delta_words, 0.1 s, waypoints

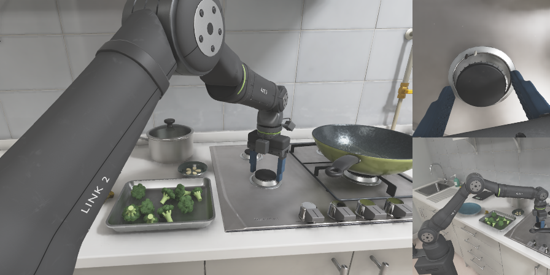R 174 342 624, 0 100 0, 75 0 -67, 76. Camera 372, -1 34 94, 100 2 0

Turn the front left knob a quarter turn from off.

R right 1 up 18 near 3 tipaway 0
